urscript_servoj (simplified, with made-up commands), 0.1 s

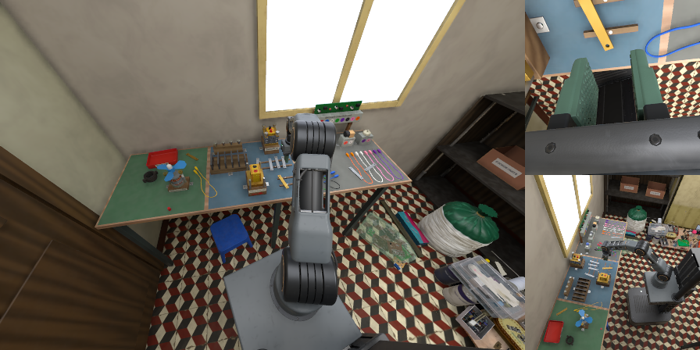R joints 28 45 77 0 58 -16, 544 -260 162, -1 0 -100, -21 -98 0, 31. Torso joints 517. Base. Camera 12 134 763, 61 -27 -75, -41 -91 0
servoj([0.4919, 0.7804, 1.3484, -0.0017, 1.0203, -0.2815])
rq_move(170)
set_torso([0.517])
set_base([0.000, 0.000, 0.0000])

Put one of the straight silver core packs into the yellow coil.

servoj([0.4593, 0.9469, 1.1782, -0.0009, 1.0157, -0.2231])
